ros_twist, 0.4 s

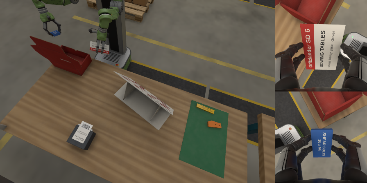R 496 -200 937, 22 26 -94, 88 -46 8, 50, tips 18 -31 147, 18 35 146, -18 35 146, -18 -32 146. L 498 208 937, 23 -26 -94, -88 -46 -8, 100, tips 18 60 147, 18 -56 146, -18 -56 147, -18 60 147. Base. Camera 1138 732 1716, -44 -12 -89, -35 94 4

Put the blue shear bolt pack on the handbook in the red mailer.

right_twist: {linear: {x: 0.000, y: 0.001, z: 0.000}, angular: {x: 0.00, y: 0.00, z: 0.00}}
right_gripper: {position: 0.035}
right_thumb: {thumb_x: 0.000, thumb_y: 0.000, thumb_z: 0.000}
right_index: {index_x: 0.000, index_y: 0.000, index_z: 0.000}
right_middle: {middle_x: 0.000, middle_y: 0.000, middle_z: 0.000}
right_ring: {ring_x: 0.000, ring_y: 0.000, ring_z: 0.000}
left_twist: {linear: {x: 0.014, y: -0.023, z: -0.002}, angular: {x: 0.04, y: 0.00, z: -0.05}}
left_gripper: {position: 0.085}
left_thumb: {thumb_x: 0.000, thumb_y: 0.000, thumb_z: 0.000}
left_index: {index_x: 0.000, index_y: 0.000, index_z: 0.000}
left_middle: {middle_x: 0.000, middle_y: 0.000, middle_z: 0.000}
left_ring: {ring_x: 0.000, ring_y: 0.000, ring_z: 0.000}
cmd_vel: {linear: {x: 0.000, y: -0.006}, angular: {z: 0.000}}
